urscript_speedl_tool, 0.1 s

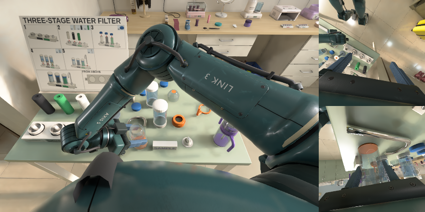R -74 458 252, 69 62 39, -50 2 86, 58. L -405 99 95, 0 100 0, -95 0 -32, 110. Base. Head -19 50. Camera 517, 0 76 65, 100 0 0

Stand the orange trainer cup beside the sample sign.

speedl(in_tool([0.000, 0.000, 0.000, 0.00, 0.00, 0.00]), a=5) # right
rq_move(74) # right
speedl(in_tool([0.000, 0.000, 0.000, 0.00, 0.00, 0.00]), a=5) # left
rq_move(0) # left
set_base([0.000, 0.000, 0.00])
set_head([0.00, 0.00])
